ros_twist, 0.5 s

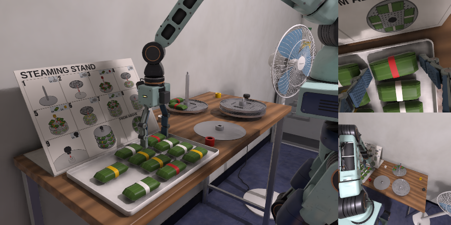R 499 271 25, 0 0 -100, -2 -100 0, 99. Base. Camera 11 917 379, 53 -79 -31, -83 -56 1

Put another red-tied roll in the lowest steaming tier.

twist: {linear: {x: 0.000, y: 0.000, z: 0.000}, angular: {x: 0.00, y: 0.00, z: 0.00}}
gripper: {position: 0.084}
cmd_vel: {linear: {x: 0.000, y: 0.000}, angular: {z: 0.000}}
